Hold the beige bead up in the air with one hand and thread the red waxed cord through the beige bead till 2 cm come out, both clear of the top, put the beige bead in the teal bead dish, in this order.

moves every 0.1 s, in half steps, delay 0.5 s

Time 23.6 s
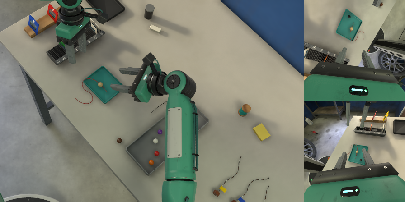C565 R509746373423555533539499592050e547725262 L480747390510593465456472414050e385671395

hold
L499498497
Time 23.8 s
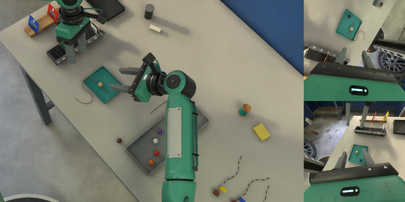C565 R508746373423555533538499592050e547725262 L480747390510593465456472414050e385671395

hold
hold
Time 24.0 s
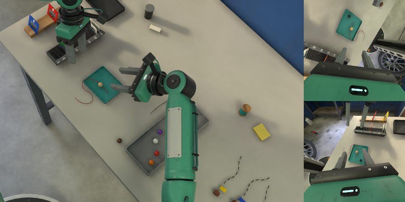C565 R508746373423555533538499592050e546725262 L480747390510593465456472414050e385671395

hold
hold
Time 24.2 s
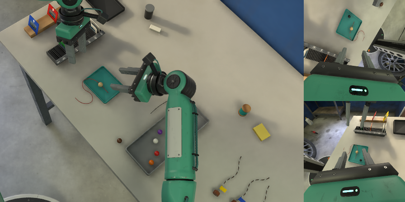C565 R508746373423555533538499592050e546725262 L480747390510593465456472414050e385671395

done
